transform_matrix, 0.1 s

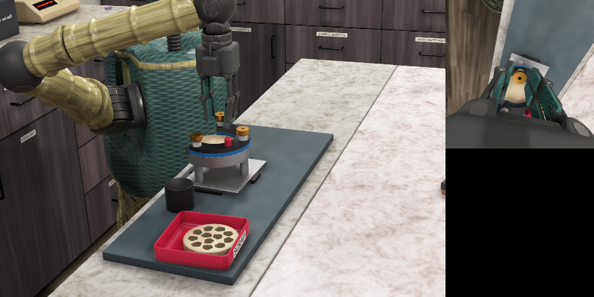R 688 -80 1162, -1 0 -100, 65 76 0, 33. Camera 2058 -535 1700, -87 29 -40, 34 94 -5
matrix: -0.757 0.654 -0.005 0.688 0.654 0.757 0.001 -0.080 0.005 -0.002 -1.000 1.162; gripper: 0.033

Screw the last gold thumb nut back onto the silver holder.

matrix: -0.970 0.244 -0.004 0.688 0.244 0.970 0.000 -0.079 0.004 -0.001 -1.000 1.163
